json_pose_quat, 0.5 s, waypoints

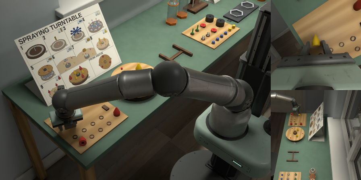R 481 -440 30, -14 -31 -94, -91 42 0, 42. Camera 882 282 978, -53 -49 -69, -68 73 1
{"arm": {"position": [0.481, -0.440, 0.030], "rotation": [0.145, 0.528, -0.831, 0.094], "gripper": 0.042}}

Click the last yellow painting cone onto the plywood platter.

{"arm": {"position": [0.479, -0.444, 0.029], "rotation": [-0.002, 0.534, -0.845, -0.005]}}
